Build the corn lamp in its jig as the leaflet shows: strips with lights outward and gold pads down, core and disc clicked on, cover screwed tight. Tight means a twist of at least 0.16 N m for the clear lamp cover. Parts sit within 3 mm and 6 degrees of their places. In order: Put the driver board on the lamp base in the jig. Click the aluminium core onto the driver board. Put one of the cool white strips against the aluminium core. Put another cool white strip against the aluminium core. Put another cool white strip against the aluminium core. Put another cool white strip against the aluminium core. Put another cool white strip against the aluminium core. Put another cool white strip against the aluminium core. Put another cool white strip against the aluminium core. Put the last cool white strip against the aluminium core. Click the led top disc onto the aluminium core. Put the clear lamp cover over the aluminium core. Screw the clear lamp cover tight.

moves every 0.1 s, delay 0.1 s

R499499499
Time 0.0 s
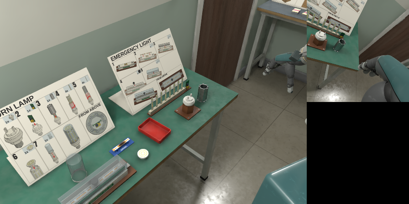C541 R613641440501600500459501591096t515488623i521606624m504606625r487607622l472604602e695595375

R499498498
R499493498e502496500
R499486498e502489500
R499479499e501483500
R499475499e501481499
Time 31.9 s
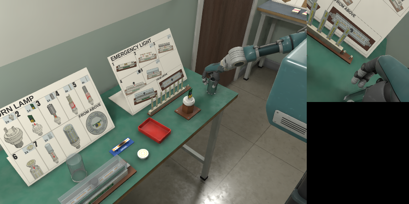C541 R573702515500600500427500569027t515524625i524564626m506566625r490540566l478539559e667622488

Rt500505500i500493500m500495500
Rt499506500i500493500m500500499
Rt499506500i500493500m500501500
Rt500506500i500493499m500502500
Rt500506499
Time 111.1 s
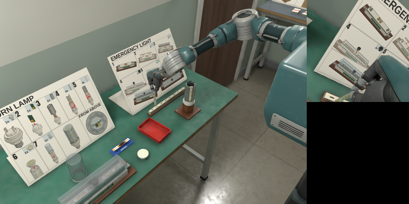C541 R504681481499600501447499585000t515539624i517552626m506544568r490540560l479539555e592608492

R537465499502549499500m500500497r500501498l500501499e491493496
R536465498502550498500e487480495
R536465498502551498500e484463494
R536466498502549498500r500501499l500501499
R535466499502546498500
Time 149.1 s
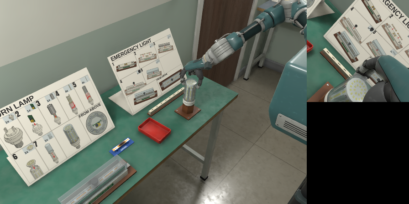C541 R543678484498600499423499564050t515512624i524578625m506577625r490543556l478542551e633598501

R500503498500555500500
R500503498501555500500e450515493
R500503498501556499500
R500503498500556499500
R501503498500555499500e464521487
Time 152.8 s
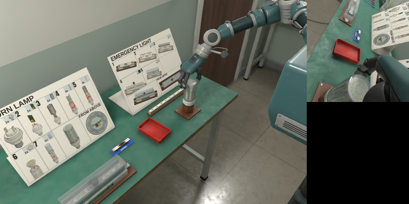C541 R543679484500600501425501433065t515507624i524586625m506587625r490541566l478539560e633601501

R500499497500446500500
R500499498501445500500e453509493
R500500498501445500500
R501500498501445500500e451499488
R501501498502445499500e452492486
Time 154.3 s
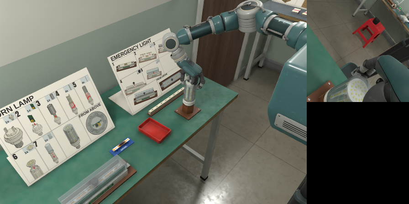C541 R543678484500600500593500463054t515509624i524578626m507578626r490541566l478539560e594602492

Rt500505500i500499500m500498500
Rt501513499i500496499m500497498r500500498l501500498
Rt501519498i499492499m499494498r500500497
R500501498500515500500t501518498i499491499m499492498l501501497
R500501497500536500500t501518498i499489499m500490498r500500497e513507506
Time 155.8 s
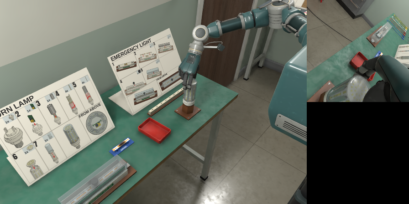C541 R543679484500600501437501422050t515512624i524577626m507576625r490542557l478541552e633601501

R500502499500539500500
R500502498500532500500
R501502499500525501500e497470499
R501501499500522501500e493471498
R501501498500521500500e500489499
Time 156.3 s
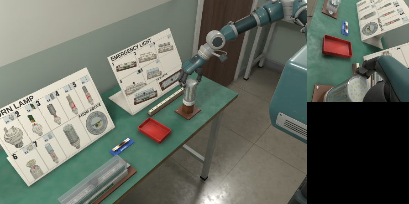C541 R543679484500600500404500472050t515512624i524577626m507576626r490542556l478542551e635588501

R501502497500522499500e510510501
R502502498500527500500
R502502499500531500500
R501501499501535500500
R501502499501542500500
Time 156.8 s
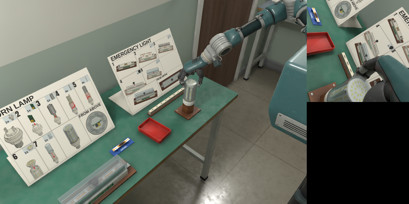C541 R543679484500600500402500520050t514512624i524577626m507576626r490542556l478542551e639597501

R501502499500549500500
R501502499500552500500e466517499
R500502498501552499500
R500501498501552499500
R501502498500553499500e456517492
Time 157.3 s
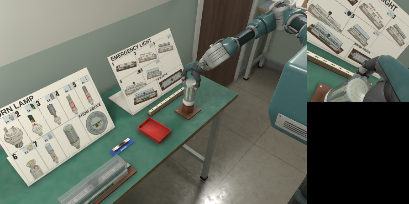C541 R543679484499600500455500589050t514512624i524577626m507576626r490542556l478542551e622607500

R501502498500553499500
R501502498501551499500e462517488
R502502498500543498500t506519498r499501499e469506490
R502501498500532498500e476495493
R502501498500518499500t510519498i498491498m499490497
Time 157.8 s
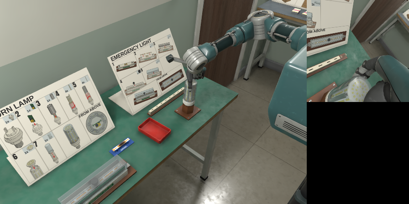C541 R543679485499600500539500592049t510512624i524576626m507577626r490542556l478542551e605611495

hold
Rt514519498m498489497
hold
Rt512515499i498494499m499492498
R501500498500496499500t504505500i499498500m500497500
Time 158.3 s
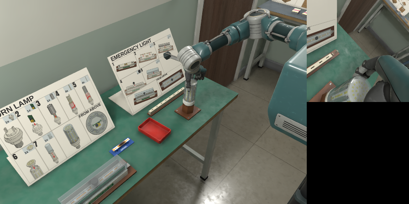C541 R543679485499600500547500588049t509512624i525576625m507577625r490543556l478542551e604611495

R501500498500491499500t499499500i500501500m501501500
R500500498500493500500t499499500i500501500m500502500
Rt498498500i500502500m500502500
Rt499498500i500502500m500503500
Rt500495500i500507500m500507500r500499501l500499501
Rt503496500i499508500m500507500r500499502l500500503
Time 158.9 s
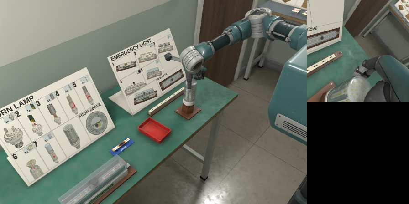C541 R543679485500600500539500592056t509509624i525579625m507580626r490543556l478542551e605610495

Rt505498500m499505500r500500505l500499503
Rt505501500r500499504l501498506
R500498499t503499500i500503500m499503500r500499507
R500488499t502493500i500508500m500508500l500500503e499490501
R501476498501498500500t501491500i500509500m500509500r500499505l500500502e500477503
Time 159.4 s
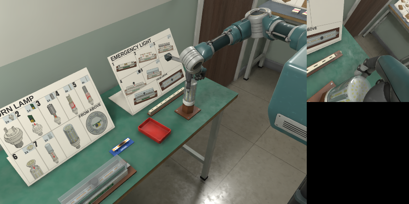C541 R543679485500600500539500592066t514506624i524587625m506587626r490541563l478539557e605609496

R502464497501488500500r500500502e506466505
R503457495500476500500e518464508
R506455492500464500500l501500501e532466509
R510458490500457500500e544470509
R512466488500461499500e544478507
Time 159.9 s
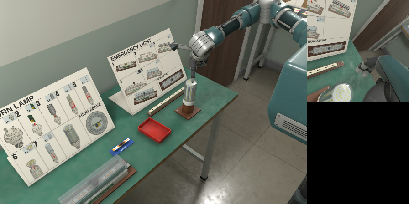C541 R545658483500600501499499600083t515497624i524595625m507595626r490540566l478539559e618591500

R511473488500471500500e536484503
R505485491500485500500e519493501
R501495496500495500500
hold
hold
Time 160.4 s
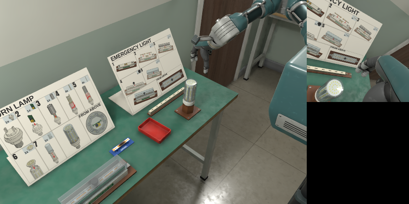C541 R548649479500600500464499593083t515497624i524595625m507595626r490541566l479539559e627587500

hold
hold
hold
hold
hold
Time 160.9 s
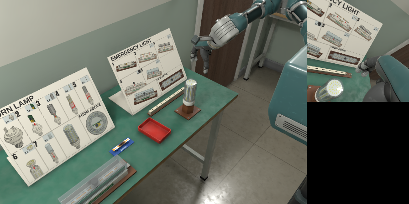C541 R549649479500600500464500593083t515497624i524595625m507595626r490541566l479539559e627587500

hold
hold
hold
hold
hold
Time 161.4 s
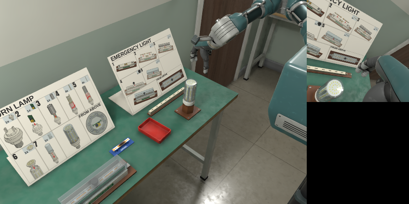C541 R549649479500600500464500593083t515497624i524595625m507595626r490541566l479539559e627587500

done
